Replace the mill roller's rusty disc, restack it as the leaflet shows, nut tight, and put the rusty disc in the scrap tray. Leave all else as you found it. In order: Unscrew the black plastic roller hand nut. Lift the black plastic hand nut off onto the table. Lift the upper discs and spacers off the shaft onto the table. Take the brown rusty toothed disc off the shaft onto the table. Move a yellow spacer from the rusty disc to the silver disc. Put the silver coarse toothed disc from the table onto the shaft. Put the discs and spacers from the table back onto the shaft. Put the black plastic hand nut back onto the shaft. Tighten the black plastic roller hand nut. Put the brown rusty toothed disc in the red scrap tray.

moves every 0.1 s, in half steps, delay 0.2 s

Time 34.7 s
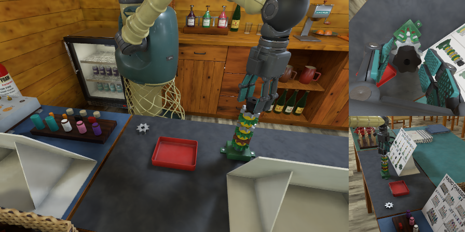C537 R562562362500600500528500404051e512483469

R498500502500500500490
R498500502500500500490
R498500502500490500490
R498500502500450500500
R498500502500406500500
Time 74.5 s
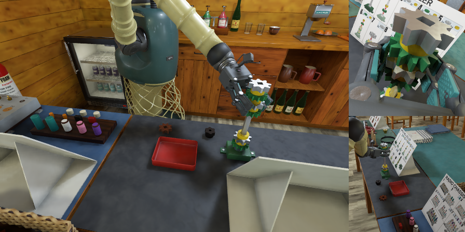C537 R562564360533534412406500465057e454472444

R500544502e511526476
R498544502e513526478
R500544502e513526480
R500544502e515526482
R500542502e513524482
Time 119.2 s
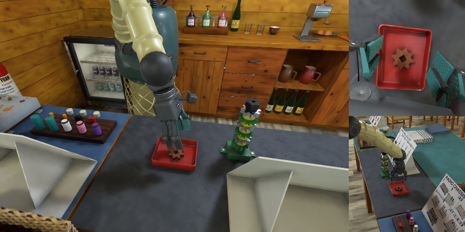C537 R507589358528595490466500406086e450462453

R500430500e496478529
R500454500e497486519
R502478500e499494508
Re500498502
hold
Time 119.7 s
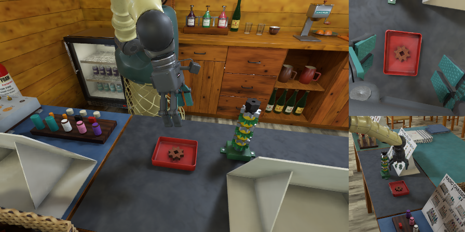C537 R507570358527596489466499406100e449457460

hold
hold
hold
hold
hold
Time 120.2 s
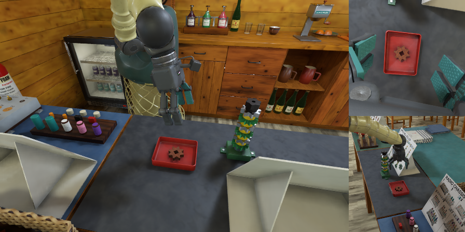C537 R507570358527596490466500406100e449457460

hold
hold
hold
hold
hold
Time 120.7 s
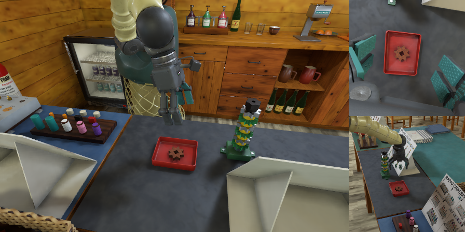C537 R507570358527596490466500406100e449457460

done
